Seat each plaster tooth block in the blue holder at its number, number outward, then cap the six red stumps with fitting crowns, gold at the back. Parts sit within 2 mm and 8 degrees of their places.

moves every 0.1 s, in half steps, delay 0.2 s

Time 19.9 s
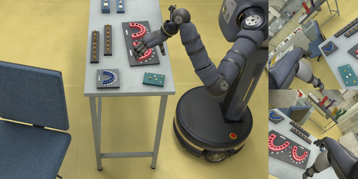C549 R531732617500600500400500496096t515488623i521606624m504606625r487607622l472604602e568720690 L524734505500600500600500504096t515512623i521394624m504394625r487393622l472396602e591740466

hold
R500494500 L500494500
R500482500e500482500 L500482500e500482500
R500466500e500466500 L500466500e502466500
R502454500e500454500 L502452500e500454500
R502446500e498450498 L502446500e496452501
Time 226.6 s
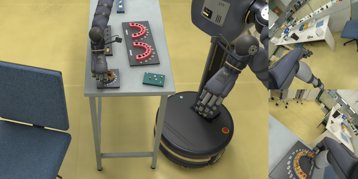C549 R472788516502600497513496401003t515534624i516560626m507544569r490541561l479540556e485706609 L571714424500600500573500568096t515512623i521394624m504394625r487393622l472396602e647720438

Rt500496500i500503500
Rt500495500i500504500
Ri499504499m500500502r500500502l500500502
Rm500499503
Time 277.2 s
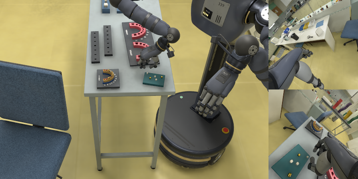C549 R525786534500600500400500494008t518530607i518563608m507543574r490541566l479539560e489716580 L571714424500600500573500568096t515512623i521394624m504394625r487393622l472396602e647720438

hold
R500510500500482500500
R500522498500466500500
R500526498500472500500
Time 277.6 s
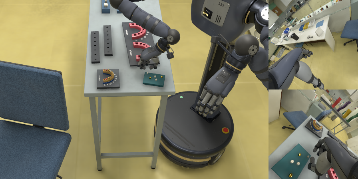C549 R525787533500600500400500494008t518530607i518563608m507543574r490541566l479539560e489716580 L571714424500600500573500568096t515512623i521394624m504394625r487393622l472396602e647720438

R500524500
R500520500e503504496
R500518500
R498514498
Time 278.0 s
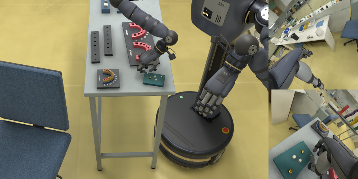C549 R525793533500600500402500478008t518530607i518563608m507543574r490541566l479539560e489717581 L571714424500600500573500568096t515512623i521394624m504394625r487393622l472396602e647720438

R500512500
hold
Ri500501500
hold
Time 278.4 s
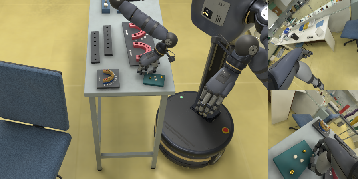C549 R525795533500600500402500478008t518530607i518563608m507543574r490541566l479539560e489717581 L571714424500600500573500568096t515512623i521394624m504394625r487393622l472396602e647720438

hold
R502500502t500505500i500496500
R502498502
Ri501495500
Ri501495500
Rt500501500i501495500
Rt500501500i500495500
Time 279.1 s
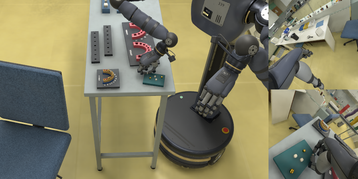C549 R525795533500600500402500478002t518535606i518560608m507543574r490541566l479539560e489718581 L571714424500600500573500568096t515512623i521394624m504394625r487393622l472396602e647720438

Rt500502500i500495500
Rt500501500i499500500
Rt500501499i500499499m500500499r500500499l500500499
Rt500501498i500498498m500500497r500500497l500500498
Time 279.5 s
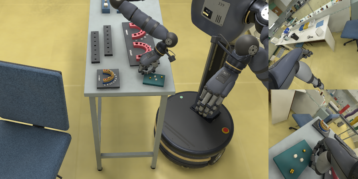C549 R525794533500600500402500478000t518536607i519554608m507543574r490541566l479539560e489717581 L571714424500600500573500568096t515512623i521394624m504394625r487393622l472396602e647720438

Rt500502499i501497499l500500497
Rm500500497r500500497
R500498500t500501500m500500497l500501498
R500496500m500500498
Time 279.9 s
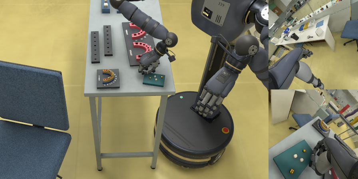C549 R525795533500600500402500478000t518536606i519554608m507544571r490541563l479539557e489718581 L571714424500600500573500568096t515512623i521394624m504394625r487393622l472396602e647720438

R500492500
R500482500500502500500i499499500m500500501l501500501
R500472500500506500500r500500501
R498460500500516500500i500499499
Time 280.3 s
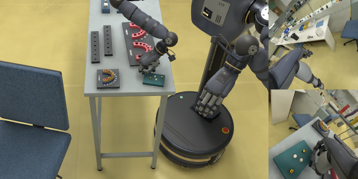C549 R525793533500600500402500478000t518536606i519554608m507544569r490541562l478540556e489717581 L571714424500600500573500568096t515512623i521394624m504394625r487393622l472396602e647720438

R492450499500528500500e497484491
R479438495500534500500e495474495
R461434488502534500500e491466505
R434442482502534500500e489460517
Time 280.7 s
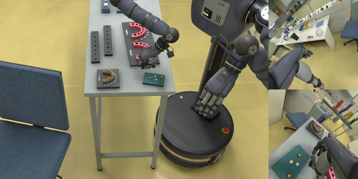C549 R524784533500600500400500493000t518536606i519554608m507543570r490541563l479540557e488715581 L571714424500600500573500568096t515512623i521394624m504394625r487393622l472396602e647720438

R413454476500534500500m500500501e487442520
R399472472500534500500e492452515
R397488470500534500500e496474510
R403502473500532500500e500492502
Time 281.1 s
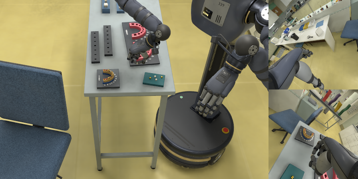C549 R509772529500600500402500519000t518536606i519554608m507543571r490541563l479540557e486705584 L571714424500600500573500568096t515512623i521394624m504394625r487393622l472396602e647720438

R413508476500532500500
R426518479500534502500
R440528483500534502500
R459538490500534502500
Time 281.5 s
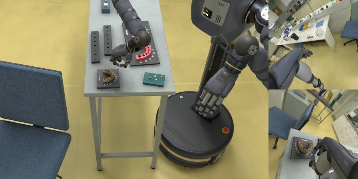C549 R489773523501600500410501543000t518536606i519554608m507543571r490541563l479540557e485702585 L571714424500600500573500568096t515512623i521394624m504394625r487393622l472396602e647720438

R475542494500532502500
R488538496500524502500
R496530499498514500500
R500516500
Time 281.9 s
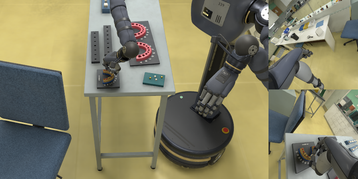C549 R480781521500600501423500564000t518536606i519554608m507543571r490541563l479540557e487708579 L571714424500600500573500568096t515512623i521394624m504394625r487393622l472396602e647720438

hold
R502500500500500502500
hold
hold
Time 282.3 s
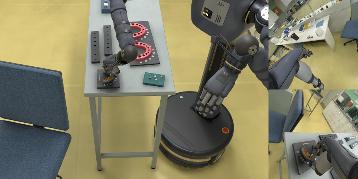C549 R480784520500600500425500567000t518536606i519554608m507543571r490541563l479540557e488710578 L571714424500600500573500568096t515512623i521394624m504394625r487393622l472396602e647720438

R500504502
R500508502e500498498
R500510502e501498496
R500508500
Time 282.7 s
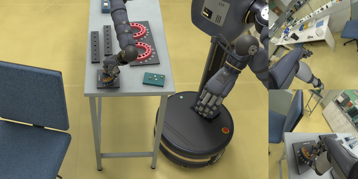C549 R480785521500600500425500567000t518536606i519554608m507543571r490541563l479540557e488711578 L571714424500600500573500568096t515512623i521394624m504394625r487393622l472396602e647720438

hold
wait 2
R502500500
R502502500
R502504500
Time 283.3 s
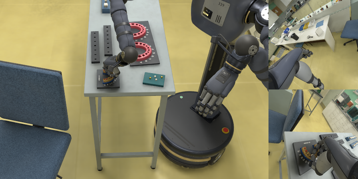C549 R480786521500600500425500567000t518536606i519554608m507543571r490541563l479540557e488711578 L571714424500600500573500568096t515512623i521394624m504394625r487393622l472396602e647720438

R500506500
R500506500
R500506500
hold
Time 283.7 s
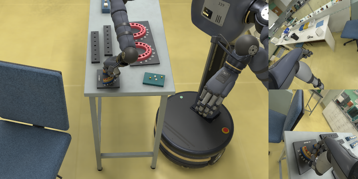C549 R481787521500600500425500567000t518536606i519554608m507543571r490541563l479540557e488711577 L571714424500600500573500568096t515512623i521394624m504394625r487393622l472396602e647720438

hold
hold
hold
hold
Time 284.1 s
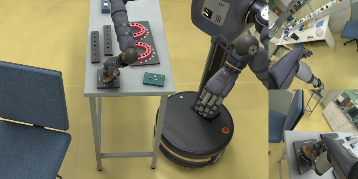C549 R481788521500600500425500567000t518536606i519554608m507543571r490541563l479540557e488712577 L571714424500600500573500568096t515512623i521394624m504394625r487393622l472396602e647720438

hold
hold
hold
hold
hold
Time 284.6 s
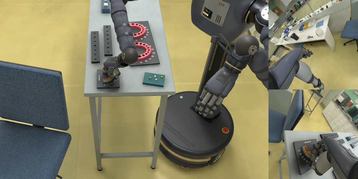C549 R481788521500600500425500567000t518536606i519554608m507543571r490541563l479540557e488712577 L571714424500600500573500568096t515512623i521394624m504394625r487393622l472396602e647720438

hold
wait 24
Ri500499500
hold
Rt500499500i500501500
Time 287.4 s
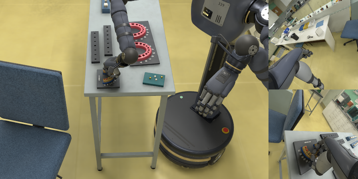C549 R481788521500600500425500567000t518536606i519554608m507543571r490541563l479540557e488712577 L571714424500600500573500568096t515512623i521394624m504394625r487393622l472396602e647720438

Rt500497500i500503500
Rt500495502i500504500
Rt500496501i499507500m500500501r500500501l500500501
Rt500499500m500500502r500500502l500500502
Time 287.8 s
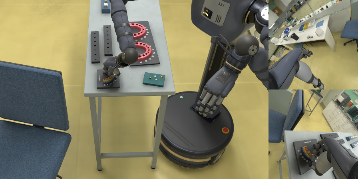C549 R480788521500600500425500567000t517534606i519555608m507544571r490541563l479540557e488712577 L571714424500600500573500568096t515512623i521394624m504394625r487393622l472396602e647720438

Rt500500499
Rm499500502r500500502
Rl500499501
hold
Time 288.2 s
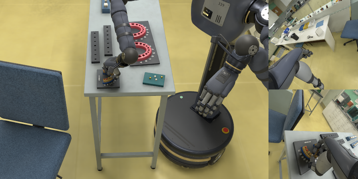C549 R480788521500600500425500567005t517532606i518562608m507543573r490541565l479540559e488712577 L571714424500600500573500568096t515512623i521394624m504394625r487393622l472396602e647720438

hold
R500486500t500498500i500502500
R500470500500496500500
R502460500500482500500
R506458501500464498500
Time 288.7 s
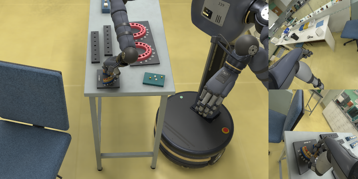C549 R480786521500600500425500566007t517531606i518563608m506543574r490541566l479539559e488711577 L571714424500600500573500568096t515512623i521394624m504394625r487393622l472396602e647720438

R516456502500450500500
R530458503500442500500e489460535
R548466503500440500500e491464531
R560474503500440500500e493474529
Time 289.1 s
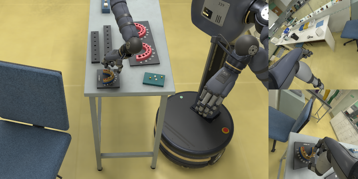C549 R483777521500600500409500542008t517530606i518564608m506543574r490541566l479539559e486705583 L571714424500600500573500568096t515512623i521394624m504394625r487393622l472396602e647720438

R570484505500440500500e496486524
R578490504500440500500e498488516
R578496504500442498500
R576502506500442498500
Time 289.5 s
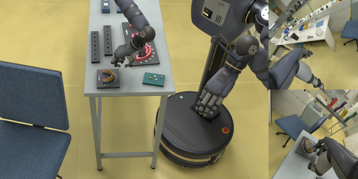C549 R497772522499600500400499497008t517530606i518564608m506543574r490541566l479539559e485699589 L571714424500600500573500568096t515512623i521394624m504394625r487393622l472396602e647720438

R572506505500440500500
R568510504500440500500e498496510
R562514504500440498500e500496510
R554520502500440498500e500498514
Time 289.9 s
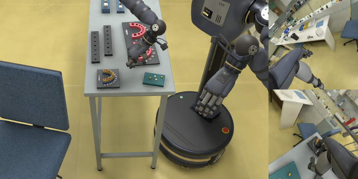C549 R513772522499600500411499454008t517530606i518564608m506543574r490541566l479539559e484699591 L571714424500600500573500568096t515512623i521394624m504394625r487393622l472396602e647720438

R546526503500440498500
R538530504500440500500
R528534502500442500500
R518534501498442498500
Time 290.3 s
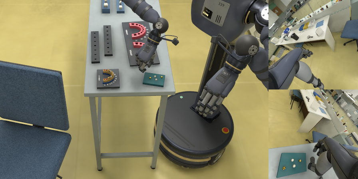C549 R524777523500600501440500420008t517530606i518564608m506543574r490541566l479539559e484698594 L571714424500600500573500568096t515512623i521394624m504394625r487393622l472396602e647720438

R510532502498440498500e500502542
R506530501500442498500e500506536
R502526500500450500500e502510525
R498522500498462500500e502506516
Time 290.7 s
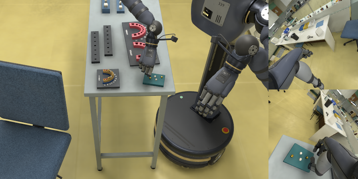C549 R528784523500600500481500402008t517530606i518564608m506543574r490541566l479539559e484699600 L571714424500600500573500568096t515512623i521394624m504394625r487393622l472396602e647720438

R498514500498480498500e500502510
Re501504504
R500500500500500500500
hold
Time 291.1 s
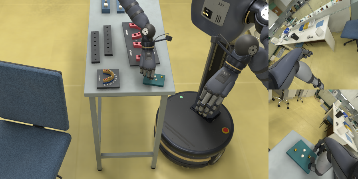C549 R528788523500600500504500400008t517530606i518564608m506543574r490541566l479539559e484701604 L571714424500600500573500568096t515512623i521394624m504394625r487393622l472396602e647720438

R498500500500498500500
R498510500500492500500
R500518500500486500500e500508500
R502522500e502520502
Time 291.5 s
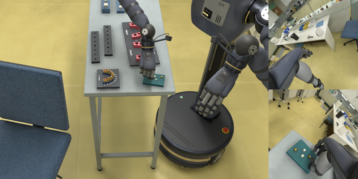C549 R528788523500600500506500400008t517530606i518564608m506543574r490541566l479539559e484701604 L571714424500600500573500568096t515512623i521394624m504394625r487393622l472396602e647720438

R500520500e501520504
R500518502e502516502
R500514502e502512498
R500512500e502514502
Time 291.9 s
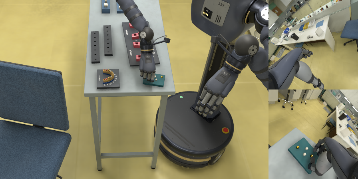C549 R528793523500600500511500401008t517530606i518564608m506543574r490541566l479539559e484704604 L571714424500600500573500568096t515512623i521394624m504394625r487393622l472396602e647720438

R500508500
R500504500
hold
hold
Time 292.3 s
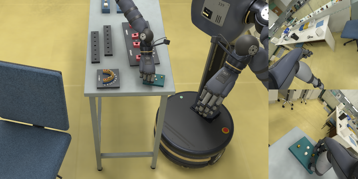C549 R528795523500600500511500401008t517530606i518563607m506543574r490541566l479539559e485706605 L571714424500600500573500568096t515512623i521394624m504394625r487393622l472396602e647720438

Rt500505500i500496501
R502500500
Ri500495500
Ri500495500
Rt500501500i500495500
Rt500501500i501495500
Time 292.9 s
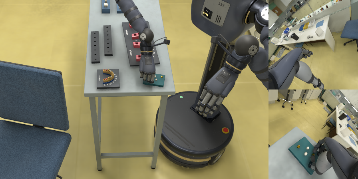C549 R528795523500600500511500401002t517535606i518560608m506543574r490541566l479539559e485706604 L571714424500600500573500568096t515512623i521394624m504394625r487393622l472396602e647720438

Rt500502500i501495500
Rt500499499i500499499
Rt500500499i500498499m500500498r500500498l500500498
R500500502i500499499m500500497r500500497
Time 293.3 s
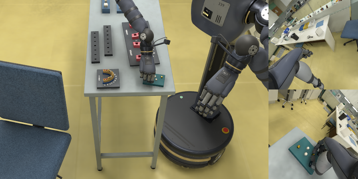C549 R528794523500600500511500401000t517536607i519557608m506543574r490541566l479539559e485706604 L571714424500600500573500568096t515512623i521394624m504394625r487393622l472396602e647720438

Rt500502499i500498499l501501498
R500496502t501502500m500500498l501501498
R500492500i500499500
R500482500t500501500
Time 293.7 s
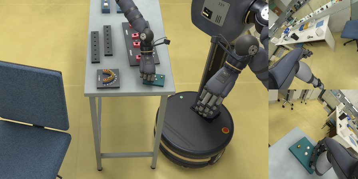C549 R528795523500600500511500401000t517535606i519556608m506543571r490541563l479539557e485706605 L571714424500600500573500568096t515512623i521394624m504394625r487393622l472396602e647720438

R500474500
R498462500502500500500l500500501
R496448499506502501500m500500501
R490434498508504501500e498448502
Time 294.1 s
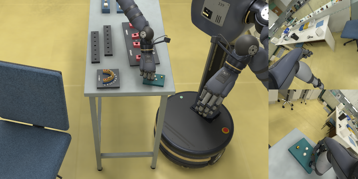C549 R528791524500600500511500401000t517535606i519556608m506543570r490541563l479540556e485704605 L571714424500600500573500568096t515512623i521394624m504394625r487393622l472396602e647720438

R482424501510504500500e503438509
R461418502512504500500t501501499e505436523
R440418507514502502500e509444536
R414430509512502502500
